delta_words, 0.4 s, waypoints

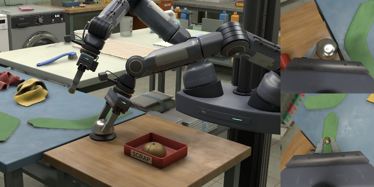R -225 450 1490, -41 87 -28, -14 24 96, 23. L -114 542 1364, -49 86 -16, -30 0 95, 71. Camera 581, 0 30 95, 100 -2 0

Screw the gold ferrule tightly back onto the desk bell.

R right 0 close 10 L left 1 down 2 close 10
